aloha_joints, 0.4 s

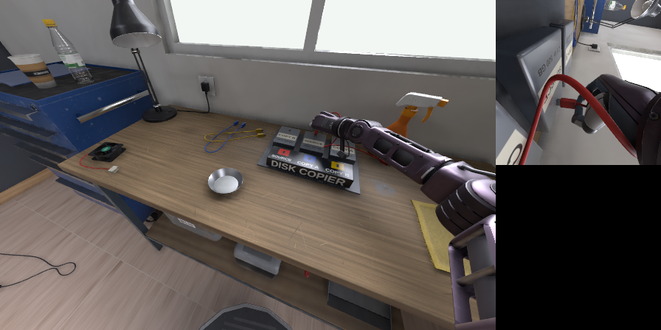R joints 88 36 -91 65 104 -15 -74, 742 -142 67, 84 -8 -53, 22 95 21, 0, tips 12 33 88, 16 45 93, 6 38 52, -8 36 47, -18 35 43. Torso joints 462. Base. Head 11 42. Camera 131 14 389, 73 14 -67, 19 -98 0
[1.540, 0.634, -1.589, 1.129, 1.812, -0.268, -1.296, 0.00, 0.012, 0.033, 0.088, 0.016, 0.045, 0.093, 0.006, 0.038, 0.052, -0.008, 0.036, 0.047, -0.018, 0.035, 0.043, 0.462, 0.000, 0.000, 0.000, 0.191, 0.740]

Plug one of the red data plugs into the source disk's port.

[1.515, 0.634, -1.579, 1.123, 1.818, -0.267, -1.318, 0.00, 0.016, 0.042, 0.085, 0.019, 0.032, 0.085, 0.006, 0.038, 0.053, -0.009, 0.036, 0.047, -0.018, 0.035, 0.043, 0.461, 0.000, 0.000, 0.000, 0.191, 0.740]
